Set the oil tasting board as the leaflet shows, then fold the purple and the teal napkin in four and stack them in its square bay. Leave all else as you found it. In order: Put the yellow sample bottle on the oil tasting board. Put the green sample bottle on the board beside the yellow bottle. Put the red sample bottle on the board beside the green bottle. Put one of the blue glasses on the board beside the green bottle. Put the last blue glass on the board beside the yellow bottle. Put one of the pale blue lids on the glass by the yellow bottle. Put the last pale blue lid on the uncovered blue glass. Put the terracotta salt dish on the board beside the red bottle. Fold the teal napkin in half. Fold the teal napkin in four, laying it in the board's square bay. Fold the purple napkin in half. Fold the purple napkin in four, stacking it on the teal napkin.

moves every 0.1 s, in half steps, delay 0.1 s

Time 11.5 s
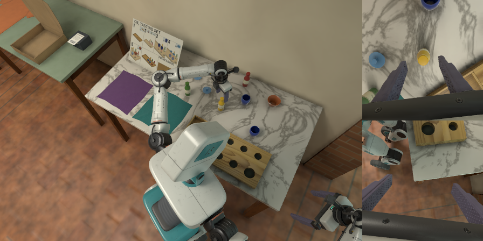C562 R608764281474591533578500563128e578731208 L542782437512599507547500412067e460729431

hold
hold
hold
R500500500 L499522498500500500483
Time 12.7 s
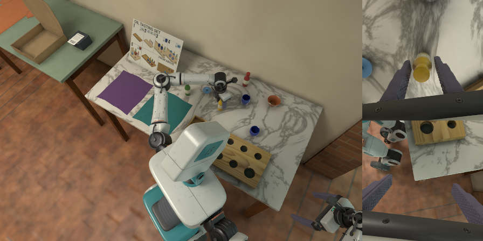C562 R608764280474591534579500561128e578732207 L543804437512599507547500412050e460736433

hold
L500500500500502500500
L500500500500502500460
L500500500500500500460
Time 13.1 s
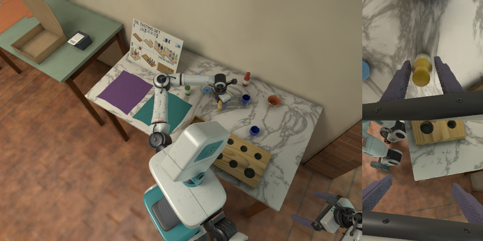C562 R608764280474591534579500561128e578732207 L543806437512599506546500411050e460737433

L500500500500500500460
hold
L500500500500500500460
L500500500500500500490
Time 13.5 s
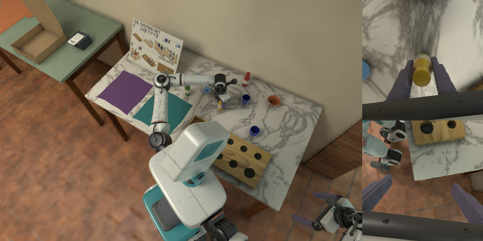C562 R608764280474591534579500561128e578732207 L543806437512599506546500411037e460737433

L500496500500500500490
L500480500500500500490
L500460500
L500450492500502500500
L503448480500504500500
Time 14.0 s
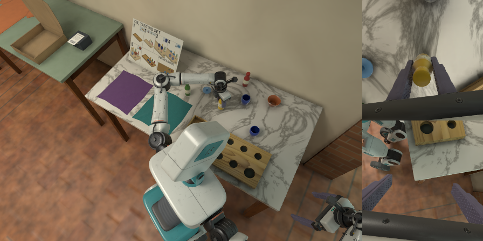C562 R608764280474591534579500561128e578732207 L543801437512599506546500411037e460736433

L506456456500512500500
L510464431500518500500e512476493
L510478414500522500500e518478492
L512490408500524500500e520482493
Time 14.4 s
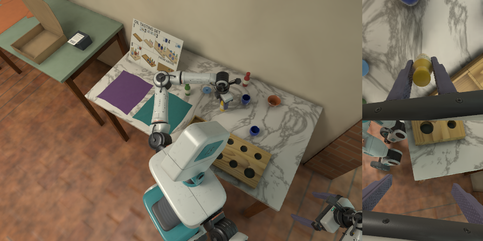C562 R608764280474591533579500561128e578732207 L545792425513599505537500407037e461731431

L512496406498524500500
L512498406498524500500
L512500408500522500500
L512500416500520500500
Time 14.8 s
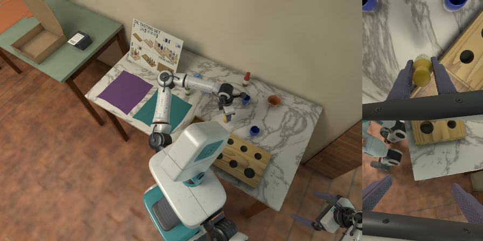C562 R608764280474591533579500561128e578732207 L547791404514599503519500402037e467728430

L510498434498518500500
L504498456498512500500
L501500478498506500500
L501500494
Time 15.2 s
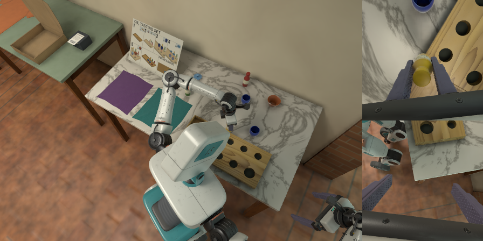C562 R608764280474591533579500561128e578732207 L549791391514599501507500400037e474726427

hold
hold
L501500480500504500500
L504500458500510500500e524486487
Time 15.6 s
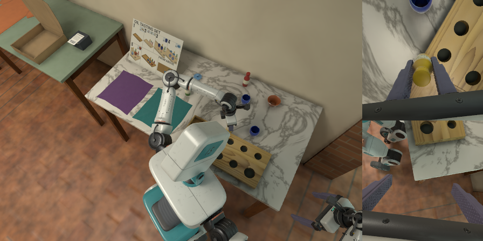C562 R608764280474591534579500561128e578732207 L549791391514599500507499400037e474726427

L505502444502514500500e531482483
L504504439500516500500
L503512453500512500500
L500518473500506502500
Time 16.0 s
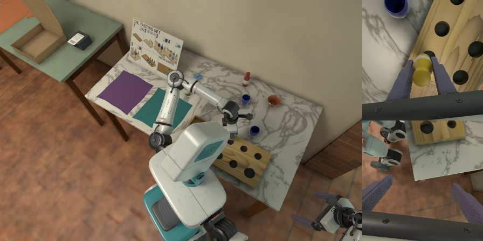C562 R608764280474591534579500561128e578732207 L550792378514599500496500400037e480723424

L499524487
L501526494498502500500
L500526498
L500526500
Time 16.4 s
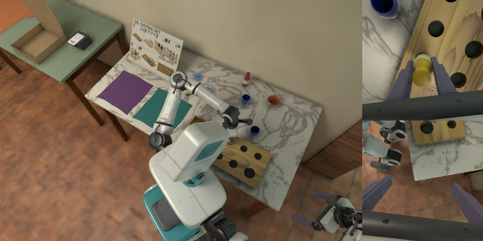C562 R608764280474591534579500561128e578732207 L550798376514599499494500400037e483725424

L500526500
L500522500
L500512500
hold
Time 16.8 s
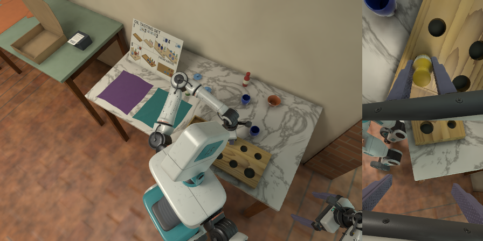C562 R608764280474591534579500561128e578732207 L550803376514599499494500400037e484727425

hold
L500502500500500500516
hold
hold
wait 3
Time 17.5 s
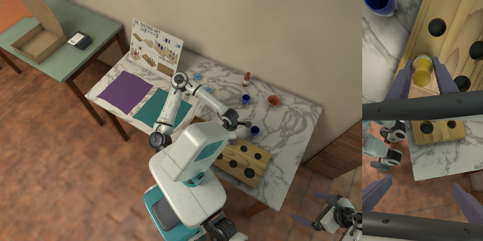C562 R608764280474591534579500561128e578732207 L550803376514599499494500400052e484728425

L500486500
L500464500
L500442500
L498426500e488464489
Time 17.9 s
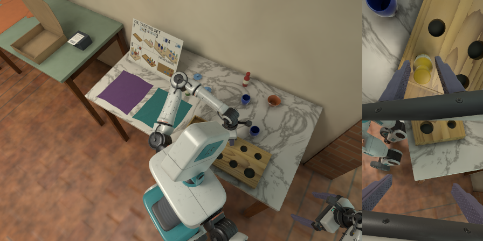C562 R608764280474591534579500561128e578732207 L550800376514599499494500400053e483726424

L495418505500498500500
L491418512500494500500
L479438534500486500500
L462468563502476500500
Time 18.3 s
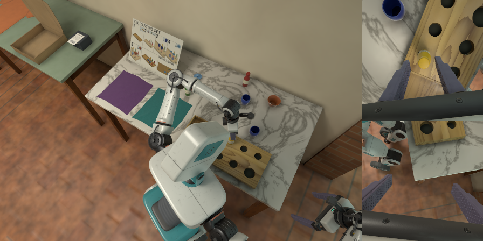C562 R608764280474591534579500561128e578732207 L549782377514599499496500400053e480719423

L450490581500468500500
L446502586500464500500
L446504588500464502515e424520517
L444504587501464502500
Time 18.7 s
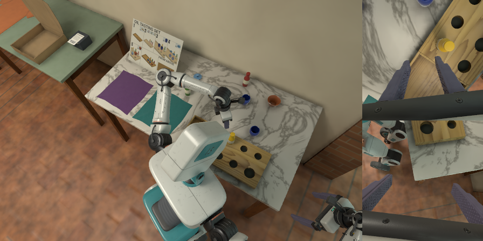C562 R608764280474591534579500561128e578732207 L539778393514599502519499402053e464722428

L446504586502464500500
L446506586502464500500
L446504588501464502500
L446504588500464502500
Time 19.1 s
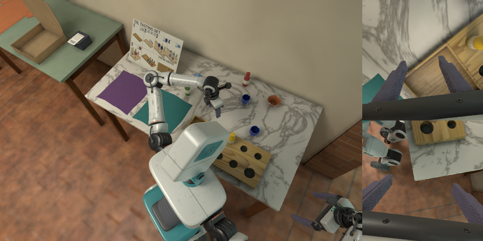C562 R608764280474591534579500561128e578732207 L527779413513599506545499411068e448729430

L446504586500466500500
L445504585502466500500
L445504585502464500500e458524494
L446504586502464500500e465520494
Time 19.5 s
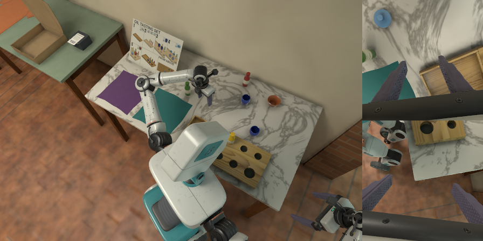C562 R608764280474591534579500561128e578732207 L515780432511599509567499426068e436737430

L446504586501464502500e470522495
L446506586501464502500e475516494
L446506586502466500500e481516495
L447502582502468500500
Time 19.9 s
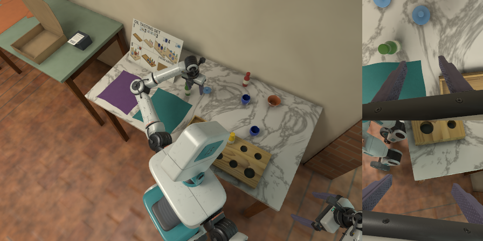C562 R608764280474591534579500561128e578732207 L502781451507599511585500448068e429742429

L455504569502472500500
L467502552502478500500
L480500532502486500500
L492500515
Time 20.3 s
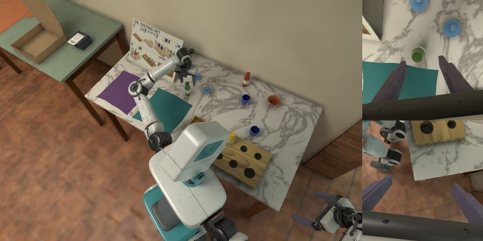C562 R608764280474591534579500561128e578732207 L492782467505599512595499468068e427744428

hold
hold
hold
hold
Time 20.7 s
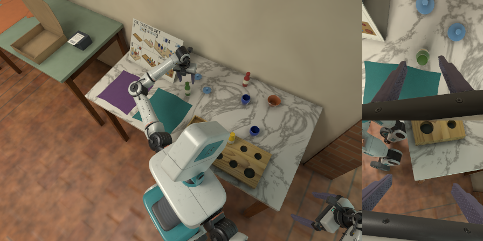C562 R608764280474591534579500561128e578732207 L491782469504599513595500470068e427744428

L500522498500500500483
L500546498
L498556501
L499558504
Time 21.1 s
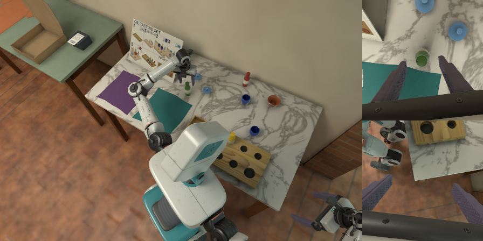C562 R608764280474591534579500561128e578732207 L491787468504599513595500470068e425746428

L501560504
L503558505
L503552505500500500500
L501542504
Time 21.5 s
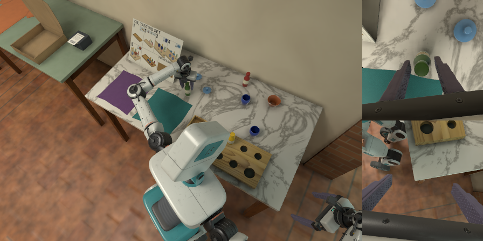C562 R608764280474591534579500561128e578732207 L492800469504599513595500470051e423750427

L500524502
hold
L500500500
L500500500500500500460
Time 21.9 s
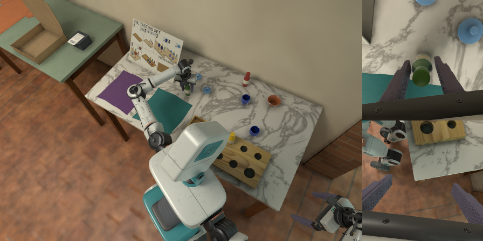C562 R608764280474591534579500561128e578732207 L492806470504599513595500470051e423751427

L500500500500500500460
L500500500500500500460
L500500500500500500460
L500496500
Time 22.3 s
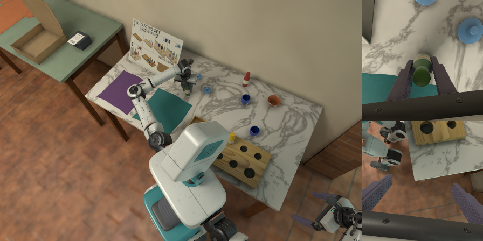C562 R608764280474591534579500561128e578732207 L492806470504599513595500470037e423751427

L500478500
L502454499
L508442492500504500500
L518438484500508500500
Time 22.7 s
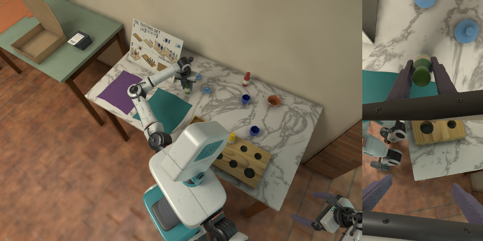C562 R608764280474591534579500561128e578732207 L492800469504599513595500469037e423750427

L535438465500514500500e525472508
L552444447500522500500e527462507
L565460433500528500500e535464508
L573478427500532500500e539472509
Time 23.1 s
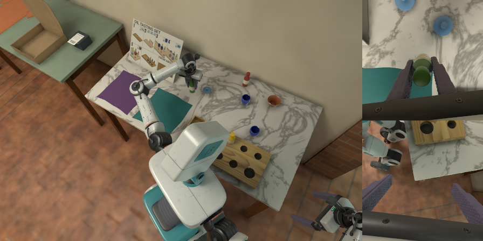C562 R608764280474591533579500561128e578732207 L501787460506599513590500457037e428744429

L575492426498532500500e543472508
L576500424498532500500e546472507
L576502424500534500500e550472506
L576502424500534498500e552474504
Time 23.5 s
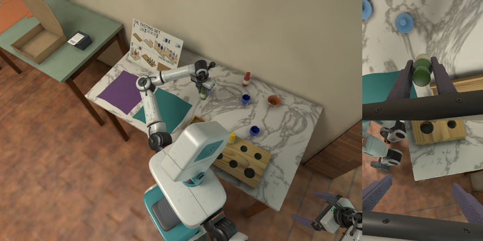C562 R608764280474591533579500561128e578732207 L518786443508599511576501436037e438737431

L576502424499532498500e559472502
L575502426498532500500e566472499
L575502426498534500500e571472494
L576502424499534498500
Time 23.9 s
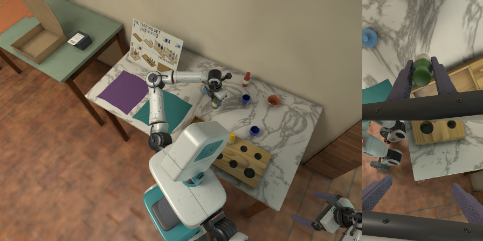C562 R608764280474591533579500561128e578731207 L535787426510599508557500418037e452731431

L576502424500532498500
L575502426500532500500
L572504423500534500500
L567504417499534498500
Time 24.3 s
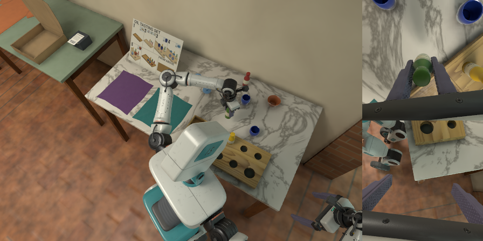C562 R608764280474591533579500561128e578732207 L552787409512599505535501406037e470726428

L556504411499534498500e566488473
L545506406500534498500
L535506404500534498500
L523506405498532500500
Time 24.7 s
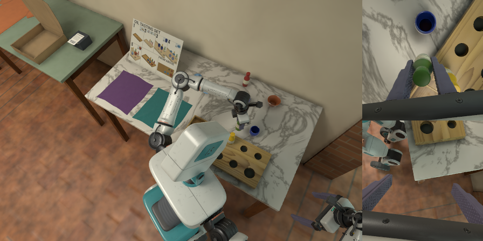C562 R608764280474591533579500561128e578732207 L564789389514599502509501400037e486724422

L512506423498524500500
L507504446500518500500
L504502474
hold
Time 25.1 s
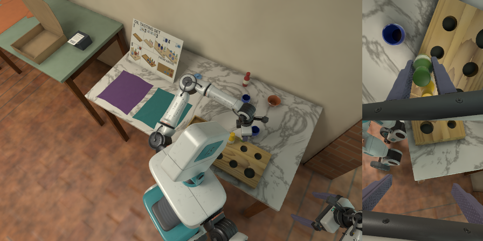C562 R608764280474591533579500561128e578732207 L566790374513599499491500400037e495723417

L500498500498500500500
L500498500
L500500498
L503502478500506500500
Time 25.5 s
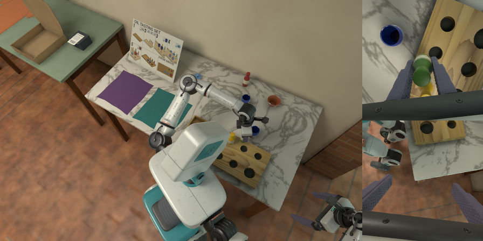C562 R608764280474591534579500561128e578732207 L566790373514599498491499400037e495724417

L504506458500514500500
L504514458500514500500
L504520468500510498500
L503526480500506498500
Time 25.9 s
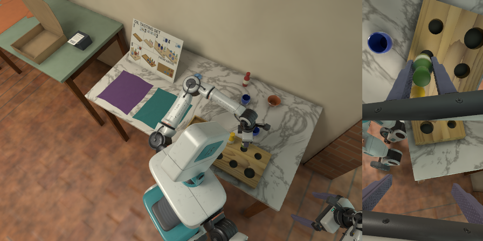C562 R608764280474591534579500561128e578732207 L567793366513599497483500402037e499724414

L500528490500504500500
L499528498e504506501
L500528500e504506501
L500526500e503510503
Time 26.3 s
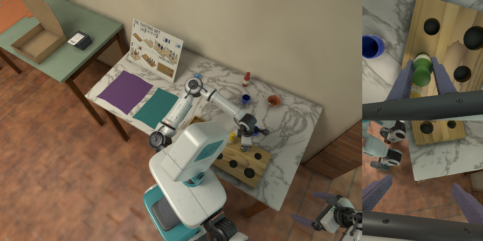C562 R608764280474591534579500561128e578732207 L567799364514599497480500402037e501726414

L500526500e503512503
L500514500e502506500
hold
hold
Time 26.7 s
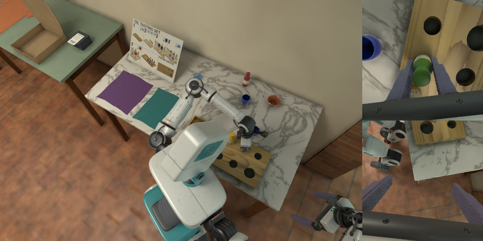C562 R608764280474591534579500561128e578732207 L568803364514599497480500402037e502728414

hold
L498502500500500500516
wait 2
L500502500
hold
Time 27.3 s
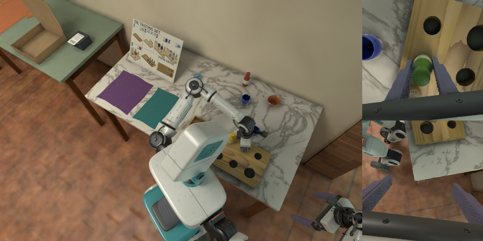C562 R608764280474591534579500561128e578732207 L567803364514599497480500402051e502728414

hold
L500488500
L500466500
L500442500
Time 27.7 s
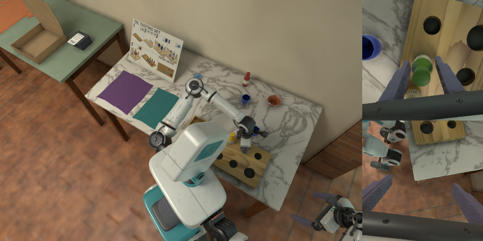C562 R608764280474591534579500561128e578732207 L567803364514599497480500402053e502728414

L500426500
L499418506500498500500
L499418512500496498500
L506436536501492494500
